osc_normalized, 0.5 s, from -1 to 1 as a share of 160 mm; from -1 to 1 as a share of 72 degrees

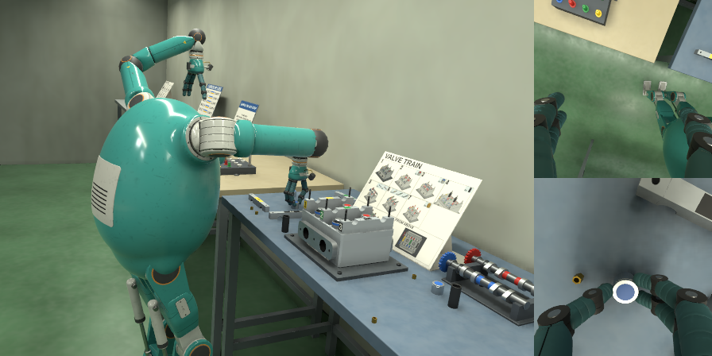R 522 -59 889, 0 -1 -100, -100 -8 0, 22, tips 0 -19 145, 12 20 147, -12 21 147. L 337 429 1256, 0 0 -100, 0 -100 0, 126, tips 0 75 145, 12 -74 147, -12 -74 147. Base. Camera -670 -1289 1400, 62 74 -24, 78 -63 7

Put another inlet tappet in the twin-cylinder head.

[-0.057, -0.102, 0.300, 0.001, -0.001, -0.007, 0.88, 0.000, 0.000, 0.000, 0.000, 0.000, 0.000, 0.000, 0.000, 0.000, 0.000, 0.000, 0.000, 0.000, 0.000, 0.000, -1.00, 0.000, 0.000, 0.000, 0.000, 0.000, 0.000, 0.000, 0.000, 0.000, 0.000, 0.000, 0.000]
